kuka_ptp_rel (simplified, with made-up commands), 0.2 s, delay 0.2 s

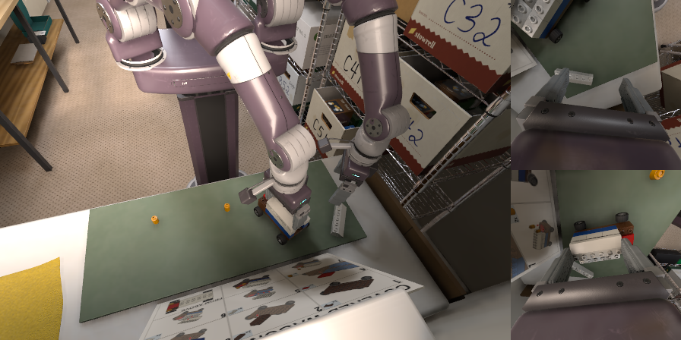R joints -27 49 31 52 8 48 -88, 508 67 113, -3 10 -99, -94 -33 0, 88. L joints 8 27 58 55 6 45 42, 476 234 101, -7 -9 -99, -82 58 1, 92. Torso joints 845. Base. Camera 772 -114 645, -58 22 -79, 30 95 5

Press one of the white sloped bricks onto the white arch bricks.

R: PTP_REL {A1 0.18, A2 1.25, A3 -0.49, A4 -0.78, A5 -0.03, A6 0.73, A7 -0.09}
R: GRIP(78.5)
L: PTP_REL {A1 -0.04, A2 0.31, A3 -0.19, A4 -0.25, A5 -0.04, A6 0.19, A7 0.08}
